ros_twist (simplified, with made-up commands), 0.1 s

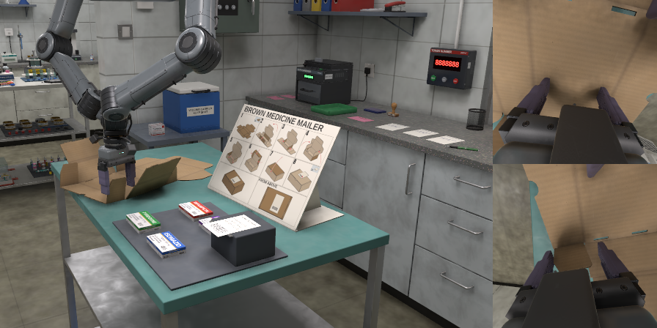R -176 -99 51, -1 0 -100, 100 -1 -1, 85. L -76 26 15, 0 0 -100, -100 1 0, 92. Base. Camera -1092 -1242 560, 77 56 -29, 59 -81 1

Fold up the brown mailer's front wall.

right_twist: {linear: {x: 0.044, y: 0.000, z: 0.043}, angular: {x: 0.00, y: 0.00, z: 0.00}}
right_gripper: {position: 0.084}
left_twist: {linear: {x: 0.000, y: 0.000, z: 0.000}, angular: {x: 0.00, y: 0.00, z: 0.00}}
left_gripper: {position: 0.092}
cmd_vel: {linear: {x: 0.000, y: 0.000}, angular: {z: 0.00}}
